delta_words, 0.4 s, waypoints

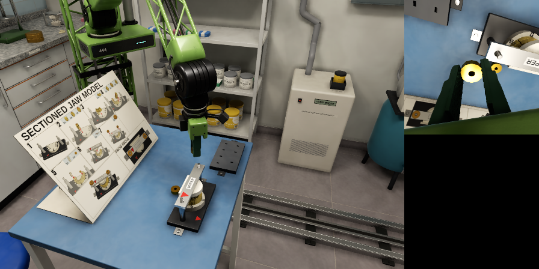R -22 544 685, -1 100 0, 20 0 -98, 27. Base. Camera 1513, 0 57 82, 100 1 0

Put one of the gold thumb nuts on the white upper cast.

R right 9 up 10 near 36 ccw 13 close 26 B500500500
